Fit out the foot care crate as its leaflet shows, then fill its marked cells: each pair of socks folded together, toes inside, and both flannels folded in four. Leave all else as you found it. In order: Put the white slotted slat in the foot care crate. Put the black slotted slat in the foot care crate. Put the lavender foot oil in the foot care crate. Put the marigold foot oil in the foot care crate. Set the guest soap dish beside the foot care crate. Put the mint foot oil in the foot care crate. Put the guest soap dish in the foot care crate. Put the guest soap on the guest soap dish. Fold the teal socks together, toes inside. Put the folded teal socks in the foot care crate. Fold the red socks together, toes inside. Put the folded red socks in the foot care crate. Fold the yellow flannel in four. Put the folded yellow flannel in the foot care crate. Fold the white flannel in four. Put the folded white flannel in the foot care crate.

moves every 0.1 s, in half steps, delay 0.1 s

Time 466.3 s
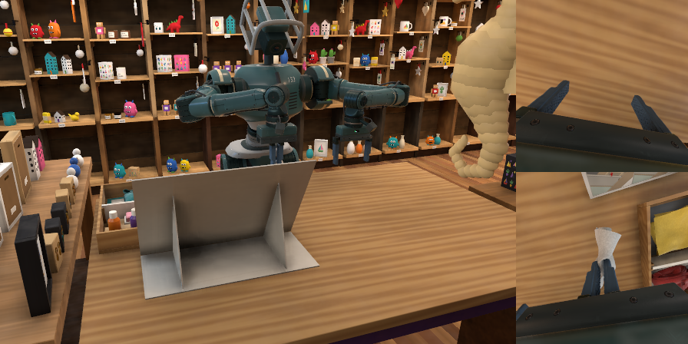C519 R514603546499600501405500470008e446561575 L582614595500600500405500470110e634564648

hold
hold
hold
hold
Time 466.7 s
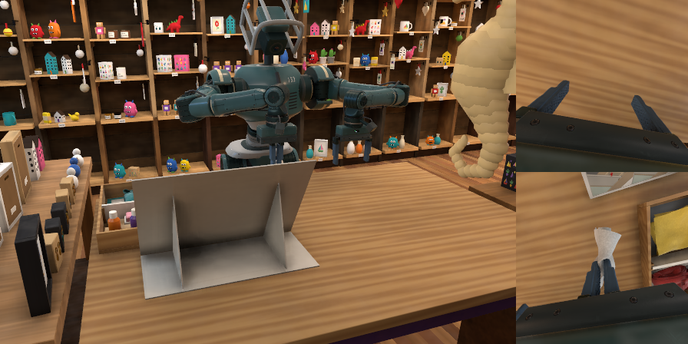C519 R514603546499600501405500470008e446561575 L582614595500600500405500470110e634564648

hold
hold
hold
R477510495
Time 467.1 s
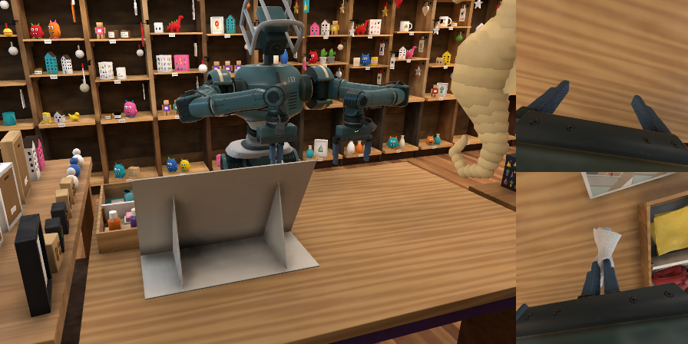C519 R514603546499600501405500470008e446561575 L582614595500600500405500470110e634564648

R454522493
R442528490
R442526490
R444524490498498500500
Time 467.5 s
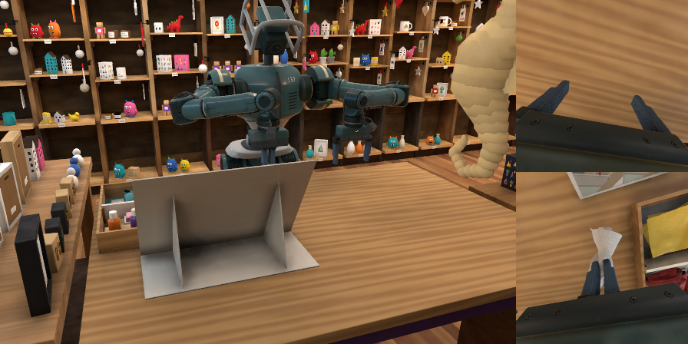C519 R505607544500600501405500470008e437564577 L582614595500600500405500470110e634564648

R446524490
R450522489
R452520489
R454518487
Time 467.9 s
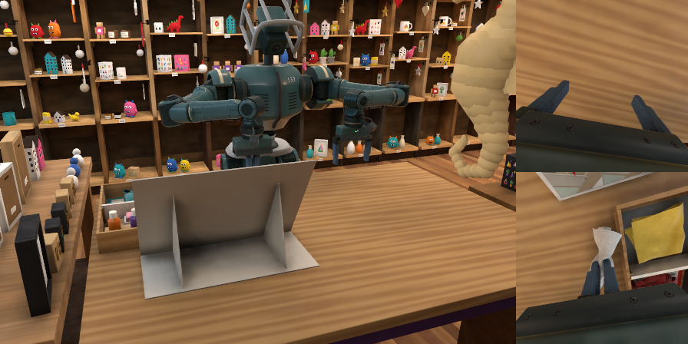C519 R493612542500600500405500469008e428566580 L582614595500600500405500470110e634564648

R456518486
R456516486
R456516486
R457514486
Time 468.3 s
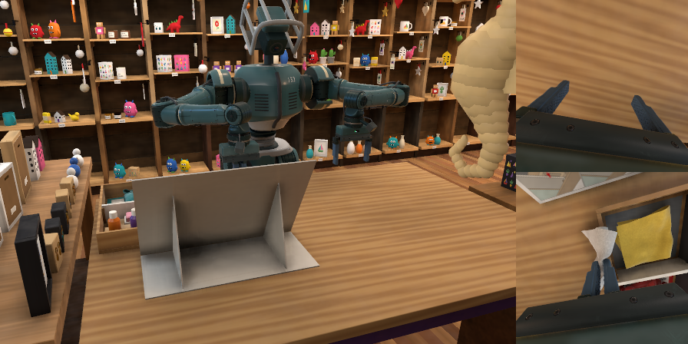C519 R484615539500600500405499469008e423567583 L582614595500600500405500470110e634564648

R457514486
R460514488
R460514488500500498500
R460512488
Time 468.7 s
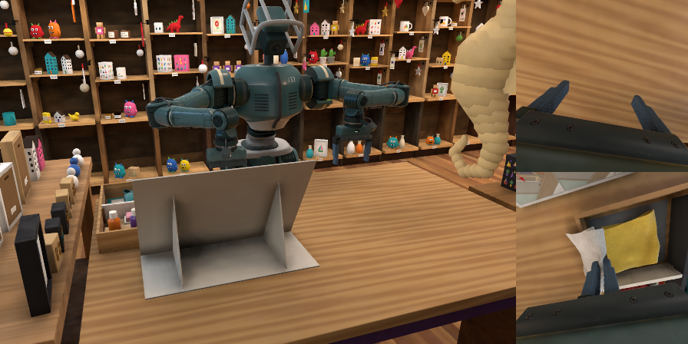C519 R475619536500600500405500469008e418568586 L582614595500600500405500470110e634564648

R459512486
R459514486
R460514488
R460514488
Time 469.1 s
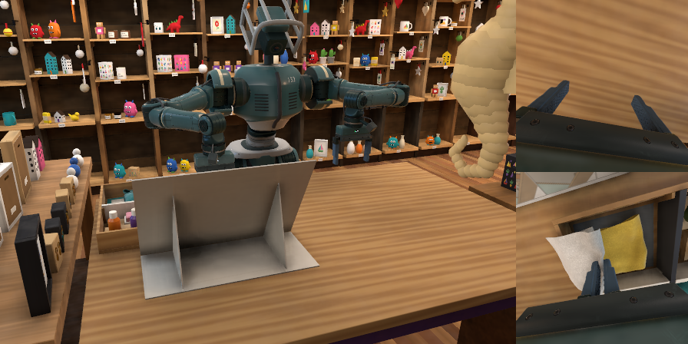C519 R467621533500600500405500469008e414569588 L582614595500600500405500470110e634564648

R464514489
R468514491
R472516490
R472516490
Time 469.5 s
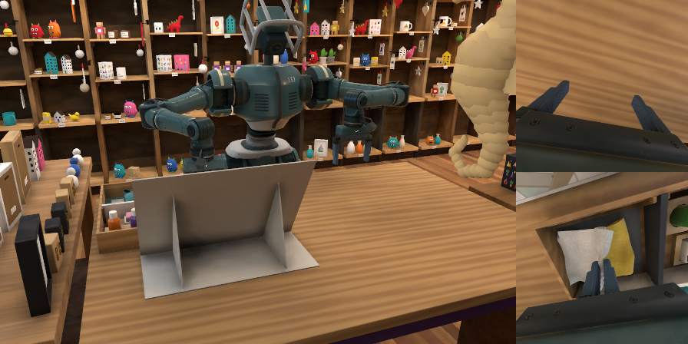C519 R459624531500600500405500469008e412570590 L582614595500600500405500470110e634564648

R474518492
R477518493
R479518495
R483516494
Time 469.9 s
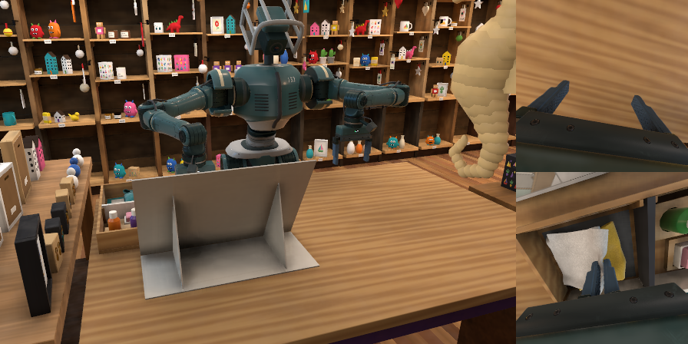C519 R454628529500600500405500469008e411571591 L582614595500600500405500470110e634564648

R485516494
R487518494
R487518496
hold
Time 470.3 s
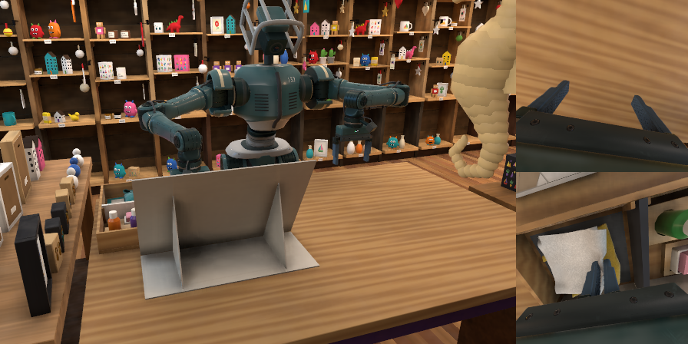C519 R451632528500600500405500469008e410572592 L582614595500600500405500470110e634564648

hold
R500500500
hold
R500500500500500500511
R500502500
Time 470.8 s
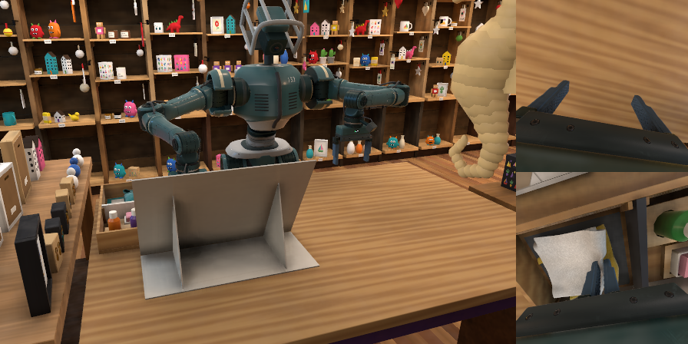C519 R450633528500600500405500469010e410572592 L582614595500600500405500470110e634564648

R500504500500500500505
R496506499
R494506499
R490504498
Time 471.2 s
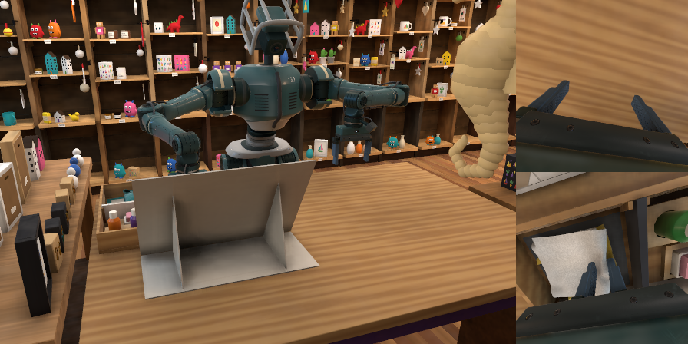C519 R450634528500600500405500469020e410572592 L582614595500600500405500470110e634564648

R487502496
R485498494
R485496494
R487490496
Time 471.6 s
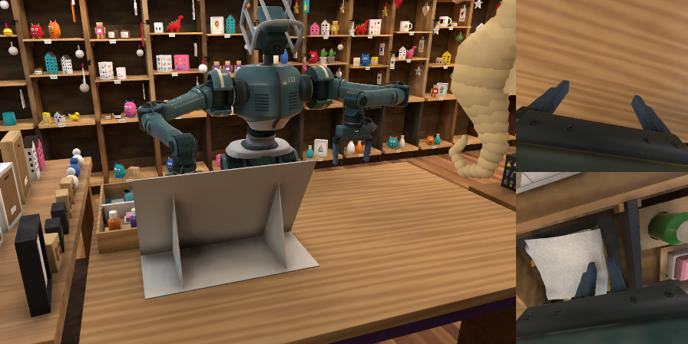C519 R447634527500600500405500469020e410572592 L582614595500600500405500470110e634564648

R492480499
R498466500
R500456500
R502452500
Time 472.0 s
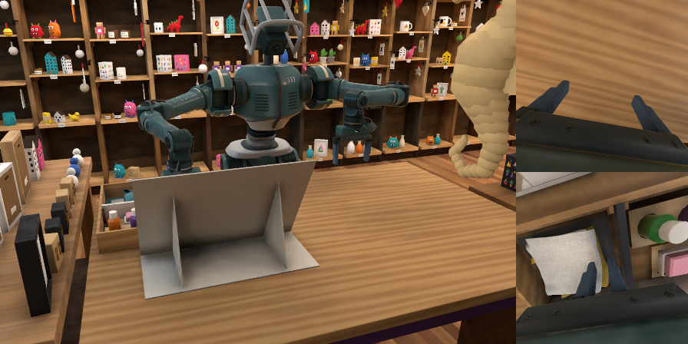C519 R446630527500600500405500469020e409571593 L582614595500600500405500470110e634564648

R505452503500500500505
R516458514
R530464524500500500517
R550472537e498488500
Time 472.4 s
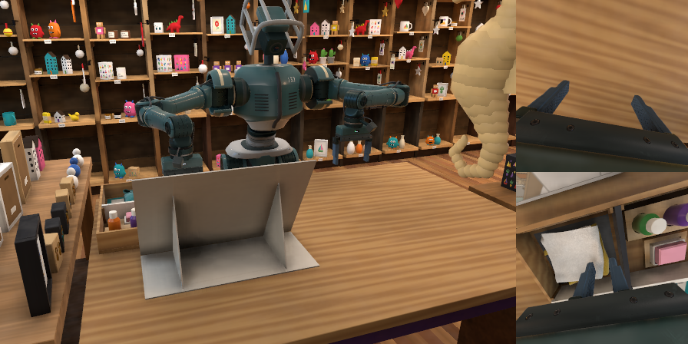C519 R448619529500600499405500469030e408567593 L582614595500600500405500470110e634564648

R564480547502500500515e502490498
R571484554e505496495
R573486558500500500515e505498495
R576486559500500500500
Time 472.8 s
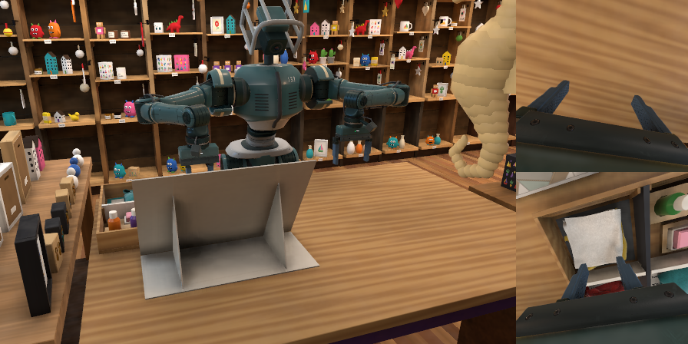C519 R459615537500600500405500469049e408566592 L582614595500600500405500470110e634564648

R576486559500500500516
R573486558
R573486558502500500515
R573486558
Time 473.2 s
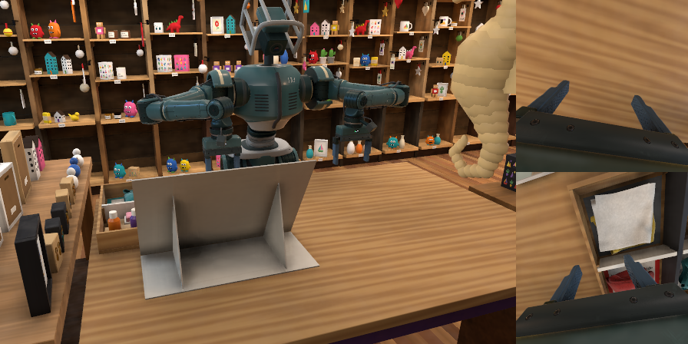C519 R477612551500600499405500469079e413566589 L582614595500600500405500470110e634564648

R575486558500500500515
R575486558500500500500
R575486558500500500515
R575486558
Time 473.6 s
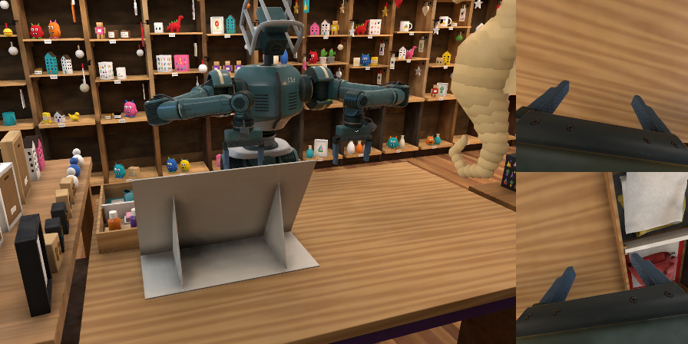C519 R491609562500600499405500469098e420566585 L582614595500600500405500470110e634564648

R569488554
R544492536
hold
hold
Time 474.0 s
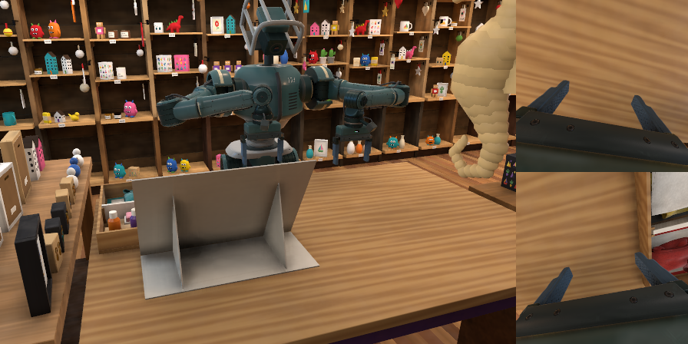C519 R504606573500600499405500469110e431565580 L583614595500600500405500470110e634564648

hold
hold
hold
hold
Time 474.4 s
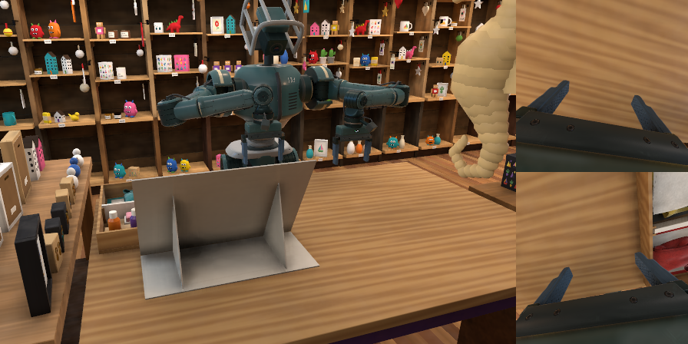C519 R504606573500600500405500469110e430565580 L582614595500600500405500470110e634564648

hold
hold
hold
hold
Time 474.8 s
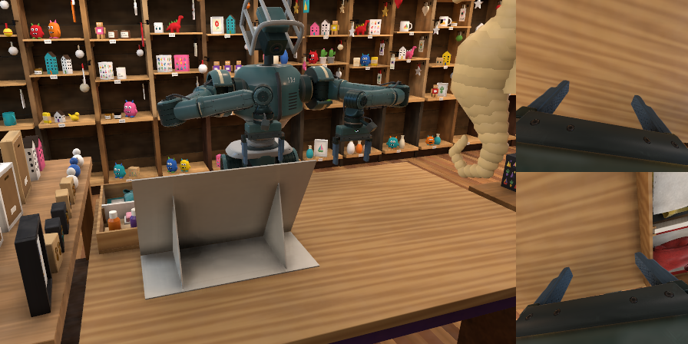C519 R504606573500600500405500469110e430565580 L582614595500600500405500470110e634564648

hold
hold
hold
hold
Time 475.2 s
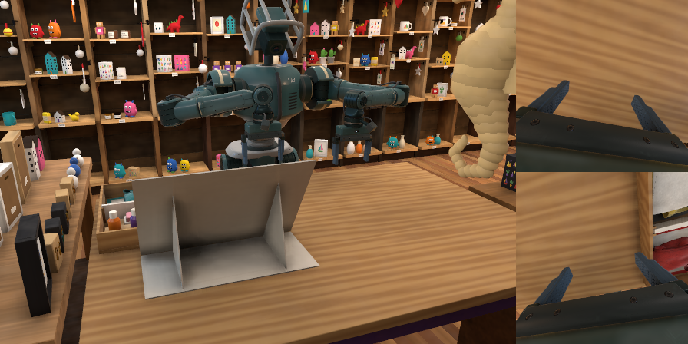C519 R504606573500600500405500469110e430565580 L582614595500600500405500470110e634564648

done
